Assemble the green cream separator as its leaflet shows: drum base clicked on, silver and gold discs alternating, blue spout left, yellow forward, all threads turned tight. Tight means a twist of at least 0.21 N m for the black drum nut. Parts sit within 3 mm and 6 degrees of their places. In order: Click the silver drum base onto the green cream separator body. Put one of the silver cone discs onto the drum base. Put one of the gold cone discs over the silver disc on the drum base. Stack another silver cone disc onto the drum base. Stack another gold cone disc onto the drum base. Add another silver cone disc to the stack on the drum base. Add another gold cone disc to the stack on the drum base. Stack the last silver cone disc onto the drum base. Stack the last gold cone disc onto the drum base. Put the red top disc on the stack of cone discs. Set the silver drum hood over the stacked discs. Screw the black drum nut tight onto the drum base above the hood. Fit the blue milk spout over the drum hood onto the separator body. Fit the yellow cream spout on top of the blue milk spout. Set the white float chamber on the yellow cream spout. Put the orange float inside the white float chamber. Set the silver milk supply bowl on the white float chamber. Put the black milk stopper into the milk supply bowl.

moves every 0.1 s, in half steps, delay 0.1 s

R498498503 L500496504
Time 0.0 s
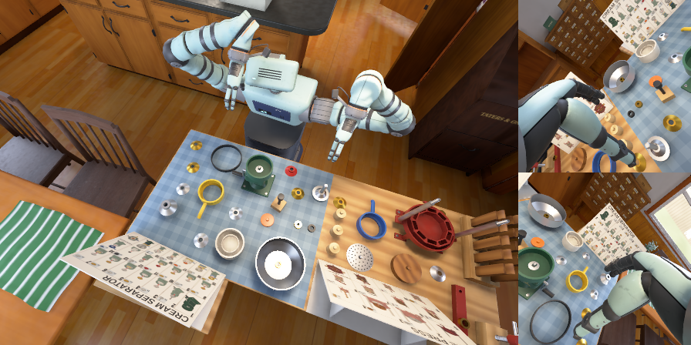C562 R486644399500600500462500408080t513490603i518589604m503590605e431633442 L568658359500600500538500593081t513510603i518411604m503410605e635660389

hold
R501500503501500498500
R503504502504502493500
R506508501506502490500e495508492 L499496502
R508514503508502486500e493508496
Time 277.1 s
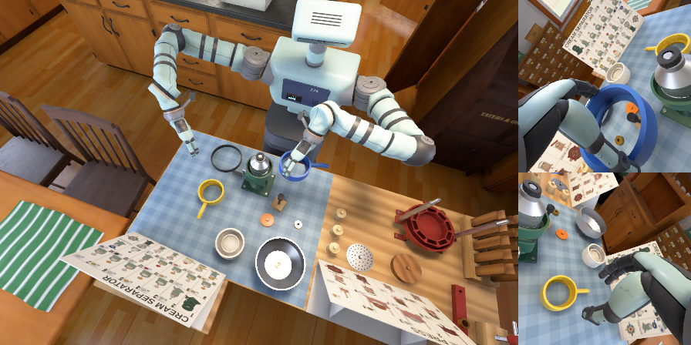C562 R445672367500600500543500410048t513509604i520570605m505570605e427632460 L535676354501600500565500576081t513522597i518403600m503402600e621639345

L412468542502532501500
L412482542499532502500e413516500
L417506538501532503500e423542499
L430528532501528503500t499480507m501511503
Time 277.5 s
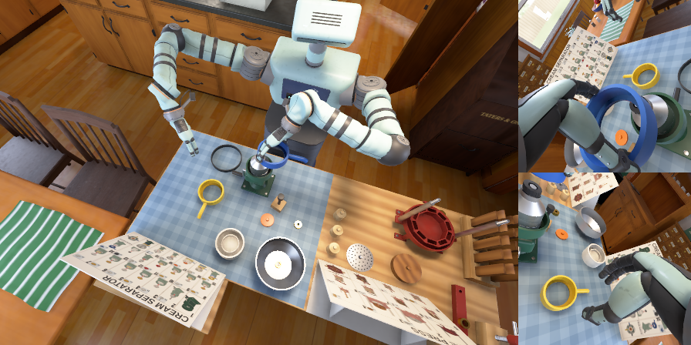C562 R445672368500600500543500410048t513509604i520570605m505570605e427632460 L515671363501600500582499558081t513522597i518403600m503402600e602638345

L460548519501516503500
L485560509
L498554503
L503538499499500502500
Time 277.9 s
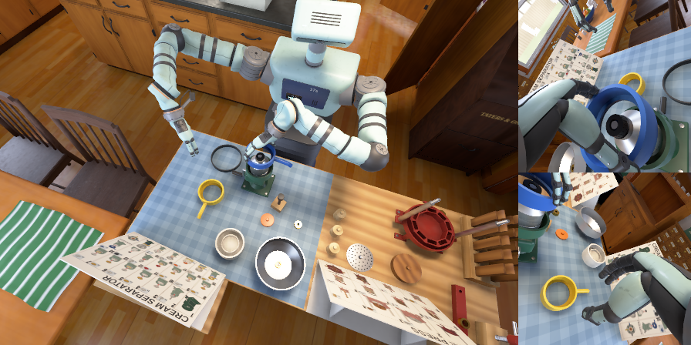C562 R445672367500600500543500410048t513509604i520570605m505570605e427632460 L506682367501600501587499549081t513522597i518403600m503403601e593648345

L504518500
L503504502
hold
Lt499481506
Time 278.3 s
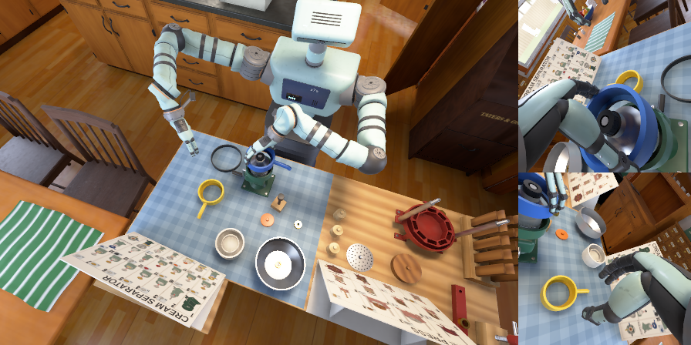C562 R445672367500600500543500410048t513509604i520570605m505570605e427632460 L506686367500600500587500549081t513522597i518403600m503403601e593653345

hold
L503502499498500499500
L502506497
L501512498
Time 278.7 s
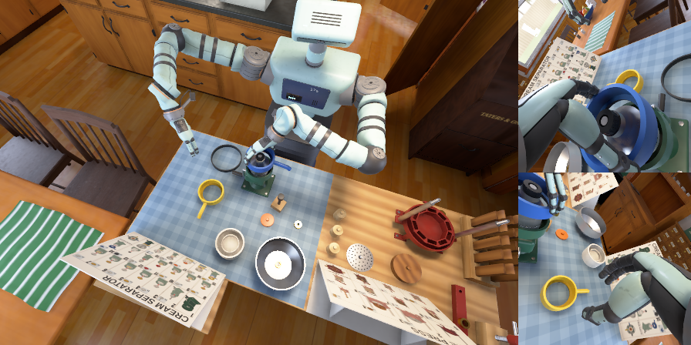C562 R445672367500600500543500410048t513509604i520570605m505570605e427632460 L506687367501600499587500549081t513522597i518403600m503402601e593653345

L502520501
L503524502
L504526500
L504524500
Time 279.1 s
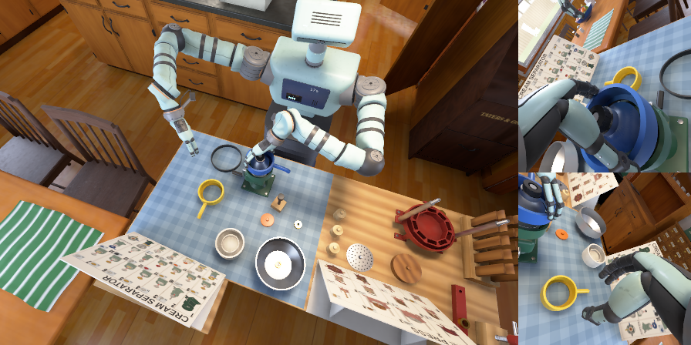C562 R445672367500600500543500410048t513509604i520570605m505570605e427632460 L506692366501600499587500549081t513522597i518403600m503402601e593656345

L503518502
L501512503
L501508503
L503506502t497482506i499522506
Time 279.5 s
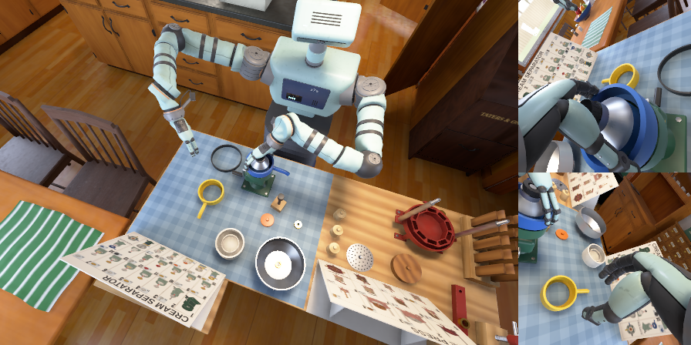C562 R445672367500600500543500410048t513509604i520570605m505570605e427632460 L506696366501600500587500549081t513522597i518403600m503402601e593660345

L504504500
hold
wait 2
Rt500499500i500502500
Rt500489500i500513498m500507499
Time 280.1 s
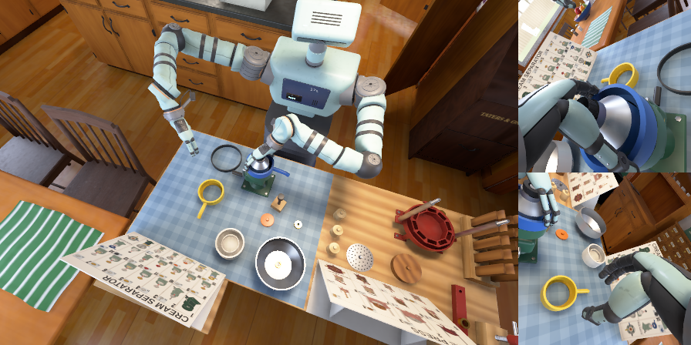C562 R445672368500600500543500410048t513509604i520570605m505570605e427632460 L506697366500600499587500549081t512522597i518403600m504402601e594661345

Rt500475496i499527492m499521496
Rt499466489i498533488m499530492
Rt498470485i498528486m498533487
Rt499482488i498517490 Lt499483506
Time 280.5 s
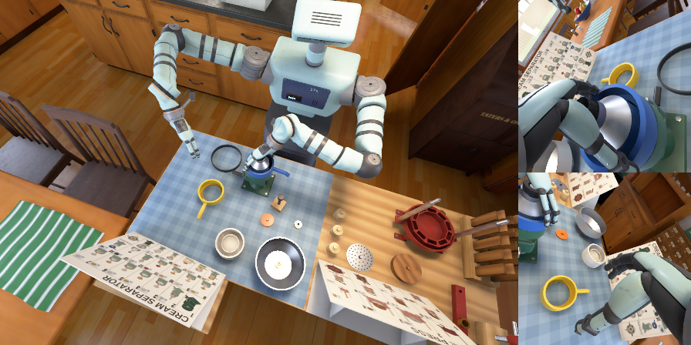C562 R445672367500600500543500410080t513488602i519593600m505588602e427632460 L506697366500600499587500549081t512522597i518403600m504402601e594661345

Rt501492493m499513492
Rt501497496
Rt501499498
R506516494500492500500t500501500i500499501m500499501 Lt498491504i499511504m501506501
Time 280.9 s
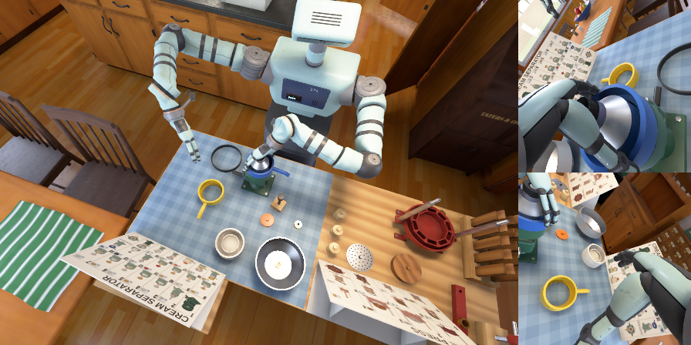C562 R445672367500600500543500410080t513469590i518610590m503610591e427632460 L506697366500600499587500549081t512522597i518403600m504402601e594661345

R513550482500480500500t500505504i500496503m500497502 L502496501t499500500i500500501m500500501
R519578474500470500500t500501501i500499501m500499500 L502494501t499501499i500499499m500499499
R522592469500464500500t500505504i500496503m500498501 L502492501t499501499i500499499m500499499
R523594467499464502500t500499500i500501500m500500501 L502486501t498502498i500500499m500499498e500502500
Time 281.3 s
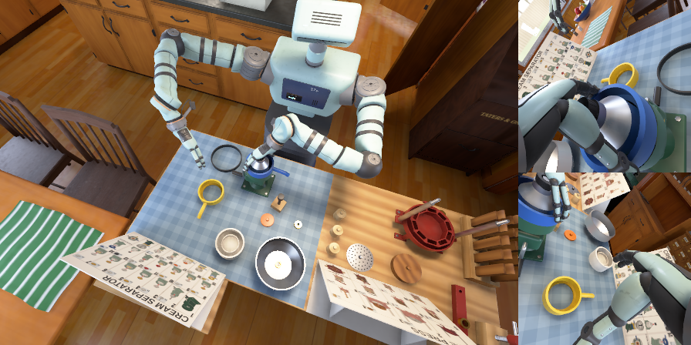C562 R447683364500600500555500416080t513472591i517608592m503609592e426635454 L506697366501600499587500549081t512523597i518400599m504400601e593660345

R525594468499464502500m500500501 L503478502t499503498i500499499m500498498
R525594468498464499500i500501499 L503470502t501508493i500491493m500491493
R525596468498464499500e511558426 L503460502t502505495i500492493
R520594472499468502500t500499499 L502442501
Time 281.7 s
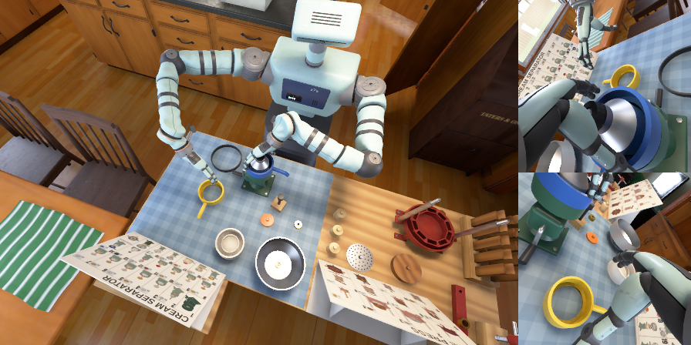C562 R452704356500600500576500435080t513471592i518608592m503609593e426646441 L506693366501600499587500549081t511527594i518398597m504398598e593658345

R515588479499474502500 L502422501i500498498
R511564490499484502500 L517422492500498500500
R507526497 L541438476500494500500
R504502500 L567454461500490500500
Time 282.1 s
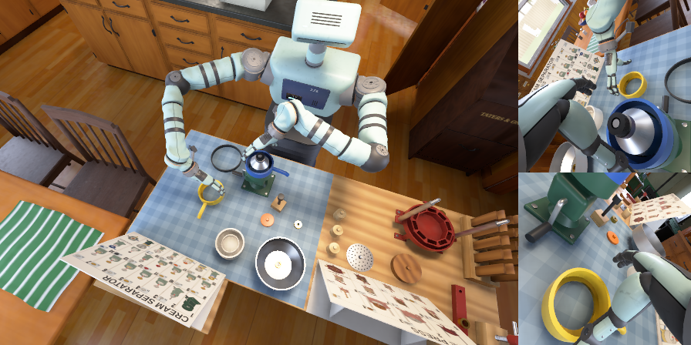C562 R455724351500600500587500451080t513471591i518608592m503609593e428658430 L507679365501600499587500549081t513530590i518392591m504391593e594648345

L583466450500488500500e582494493
L587472444500488500500
L587472441500488500500
L588472442500488500500
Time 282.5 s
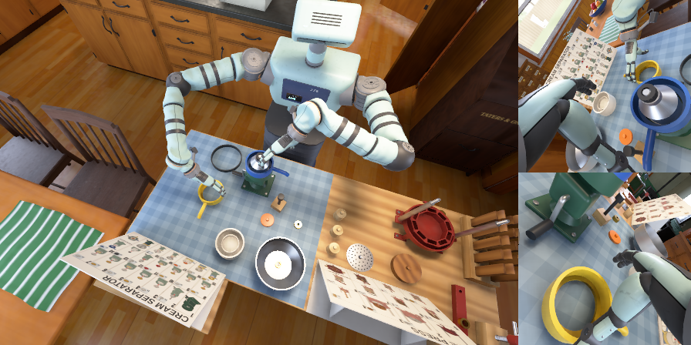C562 R455724351500600500587500451080t513471591i518608592m503609593e429658429 L523671355500600499583501556081t513530590i518392591m504391593e611644343

R501496503 L589472445500488500500
L589472445501488498500
L587470444499488497500
L587470444498488499500
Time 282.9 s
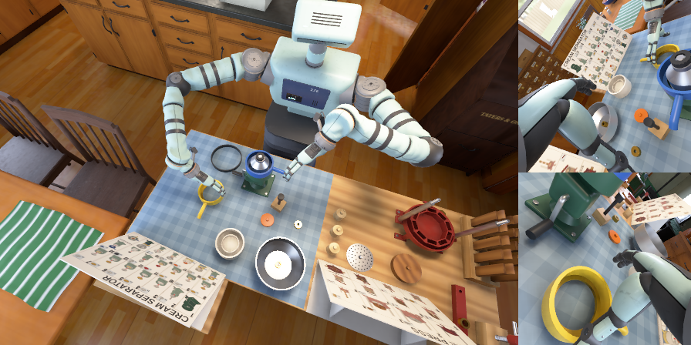C562 R455724351500600500587500451080t513471591i518608592m503609593e429658429 L542665342499600500577501563081t513530590i518392591m504391593e632642347

L587472444500488500500e566506530
L584472444500488500500
L580474448500488500500
L557482465499492497500
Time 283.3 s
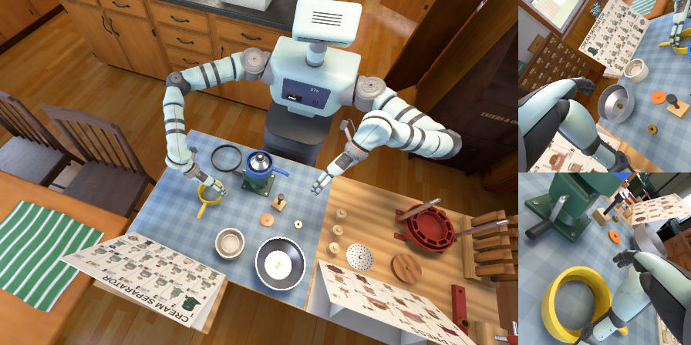C562 R455724351500600500587500451080t513471591i518608592m503609593e429658429 L561659329499600500571501570081t513530590i518392591m504391593e648642354

L526490485499496497500
L506496499
hold
hold
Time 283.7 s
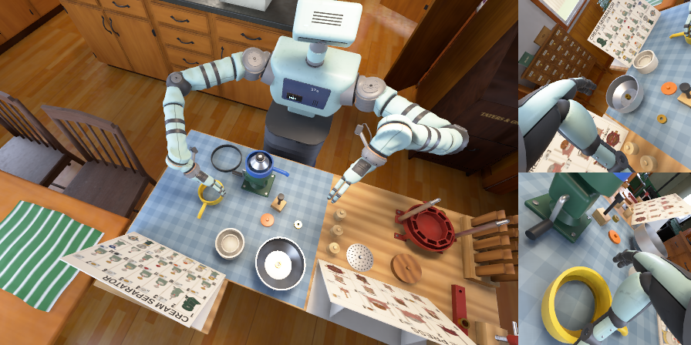C562 R455724351500600500587500451080t513471591i518608592m503609593e429658429 L569657324500600500569500573081t513530590i518392591m504391593e652641357

hold
hold
hold
hold
R501506503 L499496502
